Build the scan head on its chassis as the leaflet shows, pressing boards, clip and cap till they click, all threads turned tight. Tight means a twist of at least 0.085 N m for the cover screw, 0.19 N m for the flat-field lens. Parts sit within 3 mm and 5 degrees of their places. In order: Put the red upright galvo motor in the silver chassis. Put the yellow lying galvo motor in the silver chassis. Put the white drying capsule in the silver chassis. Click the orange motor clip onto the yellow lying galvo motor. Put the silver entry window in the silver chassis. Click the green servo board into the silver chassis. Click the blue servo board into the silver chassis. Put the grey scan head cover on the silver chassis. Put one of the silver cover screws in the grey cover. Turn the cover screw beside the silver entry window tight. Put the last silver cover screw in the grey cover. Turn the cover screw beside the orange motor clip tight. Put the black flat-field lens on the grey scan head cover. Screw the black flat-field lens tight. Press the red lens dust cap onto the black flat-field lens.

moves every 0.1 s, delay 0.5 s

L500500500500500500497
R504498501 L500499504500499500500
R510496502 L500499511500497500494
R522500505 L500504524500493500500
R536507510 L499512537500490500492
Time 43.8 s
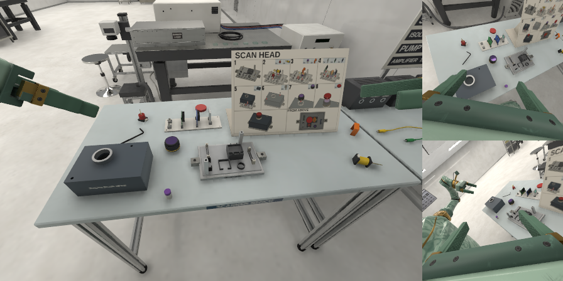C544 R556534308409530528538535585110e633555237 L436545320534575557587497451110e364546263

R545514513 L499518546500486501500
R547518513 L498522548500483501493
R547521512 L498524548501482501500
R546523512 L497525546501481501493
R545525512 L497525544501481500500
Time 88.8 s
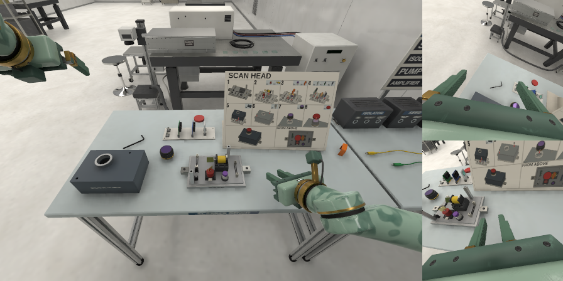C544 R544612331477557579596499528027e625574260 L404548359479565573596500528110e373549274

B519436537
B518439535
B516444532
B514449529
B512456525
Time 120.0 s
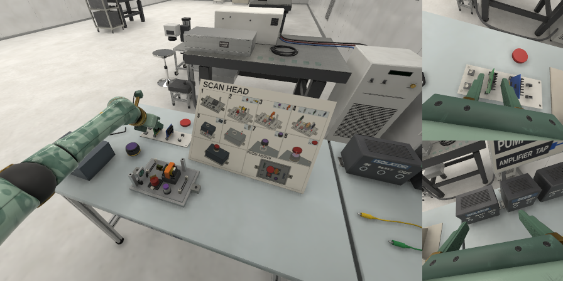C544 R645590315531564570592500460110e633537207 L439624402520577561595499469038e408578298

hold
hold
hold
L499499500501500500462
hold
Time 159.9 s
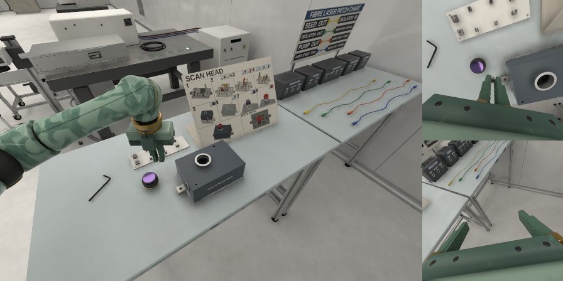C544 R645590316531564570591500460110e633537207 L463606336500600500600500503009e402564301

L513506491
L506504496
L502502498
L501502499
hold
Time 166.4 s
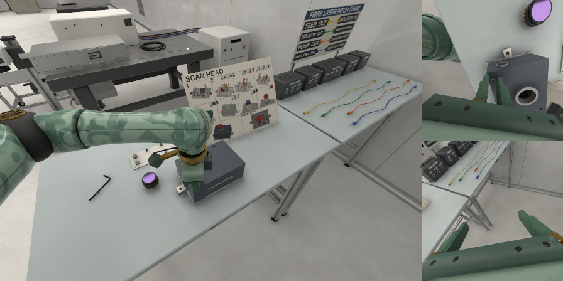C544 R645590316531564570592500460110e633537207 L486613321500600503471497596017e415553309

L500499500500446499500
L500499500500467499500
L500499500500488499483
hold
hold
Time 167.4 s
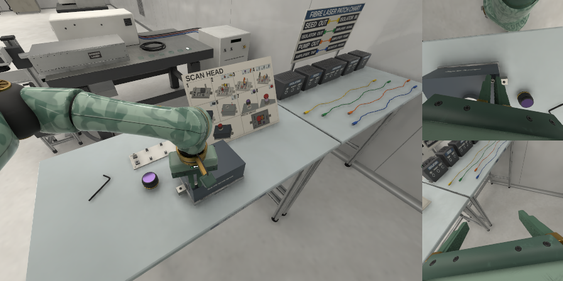C544 R645590315531564570592500460110e633537207 L487613321500600503403501478009e416543310

L500500500499558501500e497517498
L500500500499559501500
L500500500500559502500
L501500500501558502500
L501499500500558502500e500516498
L500499499500558501500
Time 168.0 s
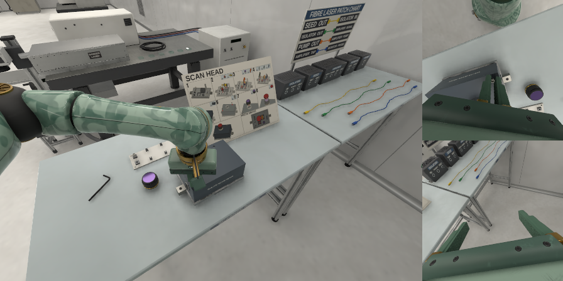C544 R645590315531564570592500460110e633537207 L486613321500600503403499523009e415547309

L501499500500558501500
L501499500500558502500
L501499500500559502500
L501499500500559501500e501516497
L501499500500558501500
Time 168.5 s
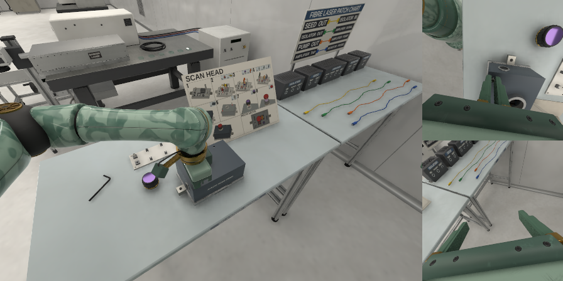C544 R645590316531564570592500460110e633537207 L486613322499600503476497597008e415555308

L501499500500558501500
L501499500500558501500e502516496
L501499500500558501500
L501499500500558501500
L501499500500558501500
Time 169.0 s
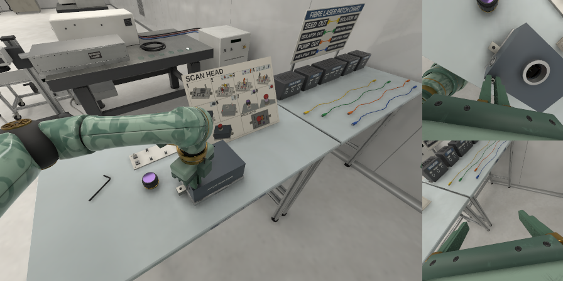C544 R645590315531564570592500460110e633537207 L486613322500600503575499566008e415562307

L501499500500559502500e505517495
L501499500501559502500
L501499500500558501500
L501499499500558501500
L501499499500558501500e507517493
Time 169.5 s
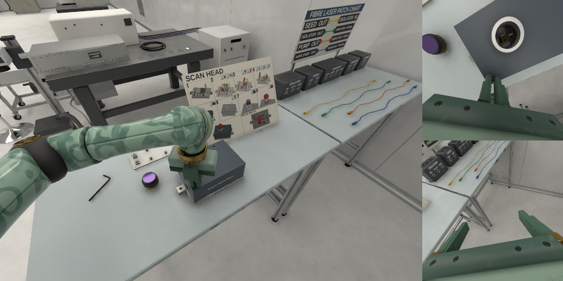C544 R645590315531564570592500460110e633537207 L487613322500600502594501465008e416570305

L501499500500554501500
L501499500500534501500
L501499500500512500510
L501499500500502500500
hold
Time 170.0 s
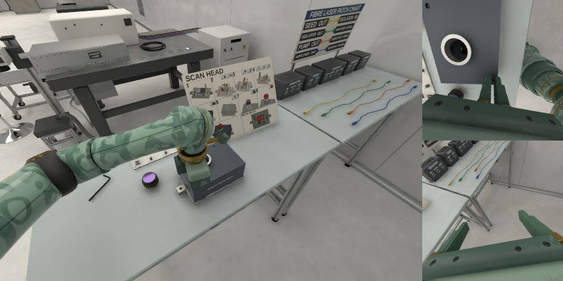C544 R645590315531564570592500460110e633537207 L487613321499600503511503401008e419578302

hold
L500499499500496499500
L500499499500476499500
L499500500500454499500e495489504
L499500500501443498500
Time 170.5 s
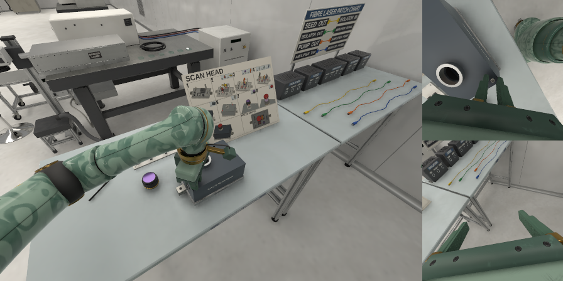C544 R645590315531564570592500460110e633537207 L487613322499600503470503405018e420581301

L499500500501442498500
L499500500500442498500e495486506
L500500500500442498500
L500499499500442498500
L500499499500442498500
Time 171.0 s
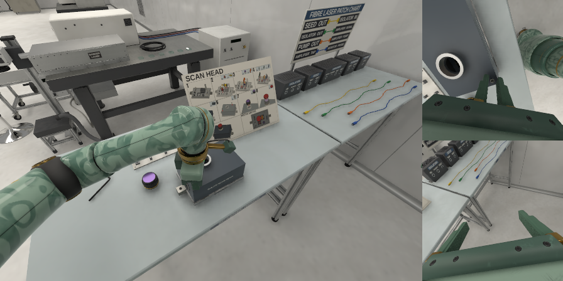C544 R645590316531564570592500460110e633537207 L487613322500600503516503401018e418577302

L500499499500442498500e497487503
L499499500500442498500
L499500500500441498500
L500500500500441498500
L500499500500442498500e500486504
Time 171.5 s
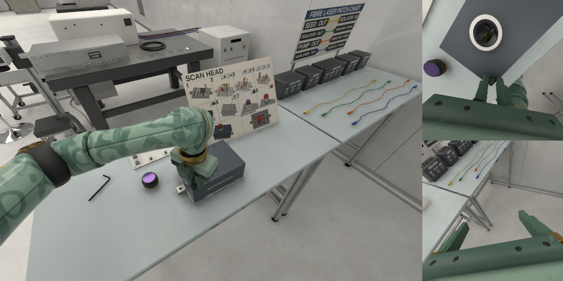C544 R645590315531564570592500460110e633537207 L487613321500600503595501468018e416568305

L500499499500442499500
L500500499500442498500
L500499500500442498500e500488502
L499499499500442498500
L500499499500442498500
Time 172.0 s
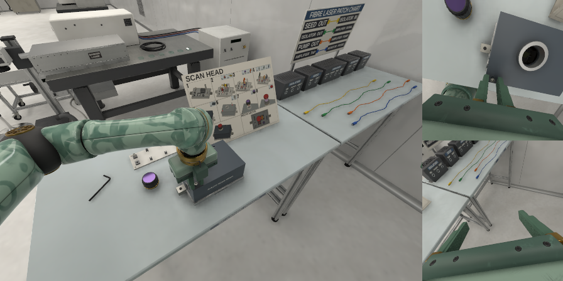C544 R645590316531564570592500460110e633537207 L487613322500600503571498570018e415561307

L500500500500442498500
L500500500500442498500
L500499500500442498500e500489501
L500499499500442498500
L499500499499442498500
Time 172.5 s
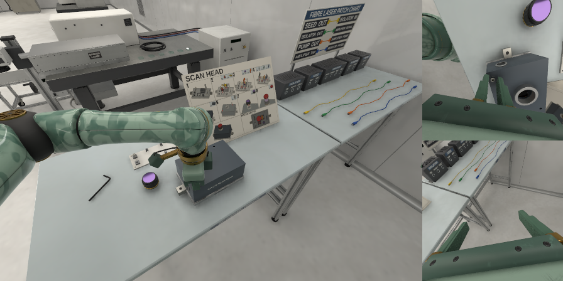C544 R645590316531564570592500460110e633537207 L487613321500600504471497596018e415553309

L500499500500446498500
L500499500500466499500
L500499499500487500482
L499500499500498500500
hold
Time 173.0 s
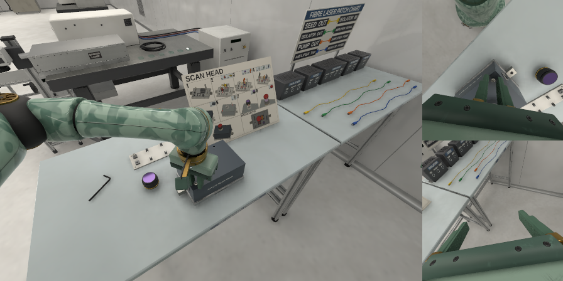C544 R645590316531564570592500460110e633537207 L487613322500600503402499519018e416546310

L500500500
hold
hold
L500500500500524500500
L500500500500549501500
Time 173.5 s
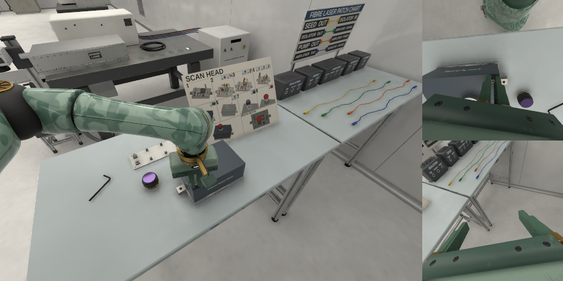C544 R645590316531564570592500460110e633537207 L487613322500600503403500477008e416543310

L500500500500558502500
L500500500500558502500e499517499
L501500500500558502500
L501500500500559501500
L501500500500559501500
L501500500500558502500
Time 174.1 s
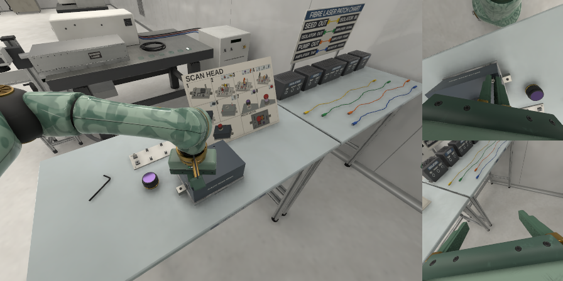C544 R645590316531564570592500460110e633537207 L487613322500600503403499523008e415547309

L501500500500558502500e501516497
L501499499500558501500
L501499499500558501500
L501499499500559502500
L501499499500559502500e502516497
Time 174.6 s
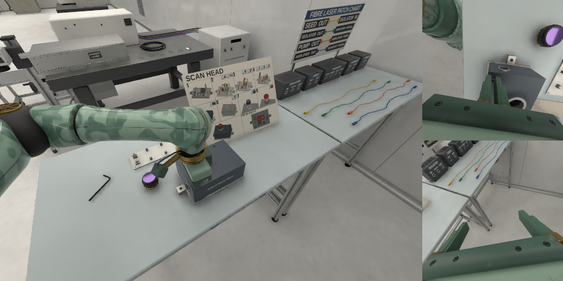C544 R645590315531564570592500460110e633537207 L486613322500600503476497597008e415554308

L501499499500558501500
L501499499500558501500
L501499499500558501500
L501499499500559502500e504516496
L501499499500559502500
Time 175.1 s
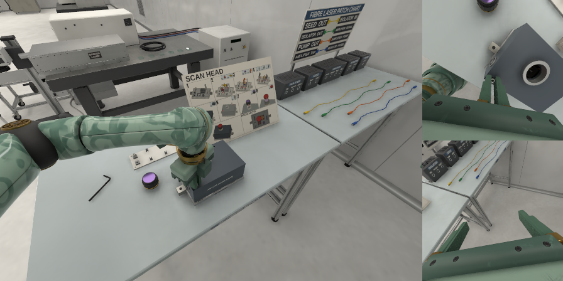C544 R645590316531564570592500460110e633537207 L486613322499600503575499566008e415562307

L501499499499558502500
L501499499499558501500e505516494
L501499499500558501500
L500499499500558501500
L500499499500558502500e506517494
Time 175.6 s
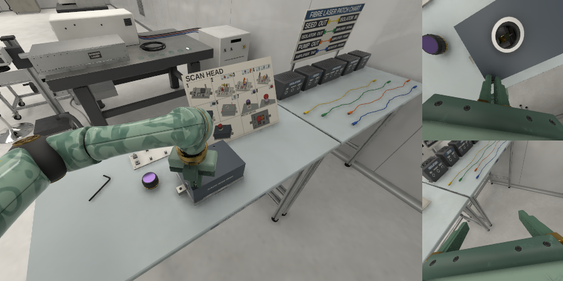C544 R645590315531564570592500460110e633537207 L486613322499600503593502464008e416570305

L500499499500555502500
L500499500500534501500
L500499500500512500510
hold
hold
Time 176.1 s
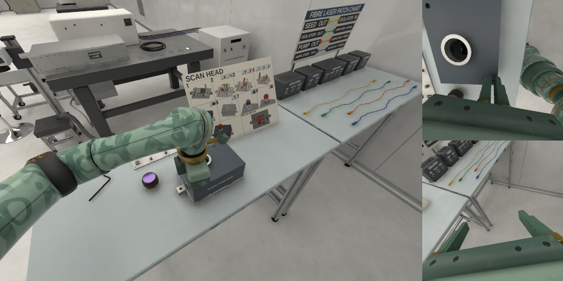C544 R645590315531564570592500460110e633537207 L486613321500600503512503401008e419579302

hold
L500500499500496500500
L500500499500476499500
L500500500500454498500
L499499500500444498500e494486505
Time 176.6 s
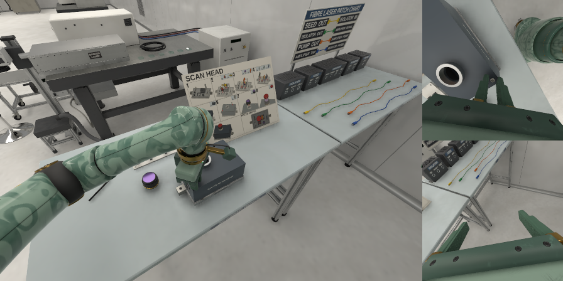C544 R645590315531564570592500460110e633537207 L487613322500600503470503404018e420581301

L499499500500442498500
L500500499501442498500
L500500499500442498500e496486505
L500499500500442498500
L500499500500442498500
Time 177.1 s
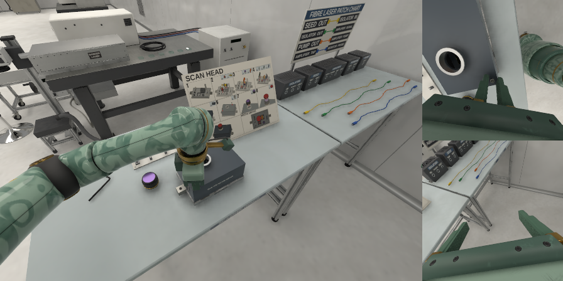C544 R645590315531564570592500460110e633537207 L487613321500600503527503404018e418576303

L500500500500442498500e497486504
L499500499500442498500
L499499499500441499500
L500499500500441499500e499487504
L500499500500442498500
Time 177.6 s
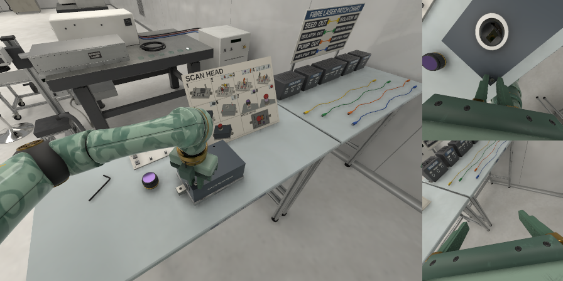C544 R645590315531564570592500460110e633537207 L487613322500600503598501479018e416568305

L500499500500442498500
L500499499500442498500
L500500499500442498500
L500500500500442498500e500488502
L500499500500442498500
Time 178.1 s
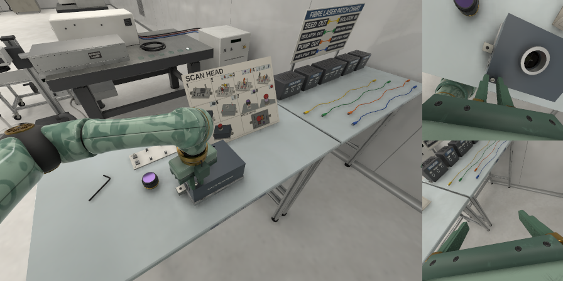C544 R645590315531564570592500460110e633537207 L487613321500600503564498577018e415561307

L500499499500442498500
L499499499500442498500
L500499500500442498500
L500500500500442498500e502489501
L500500499500442498500
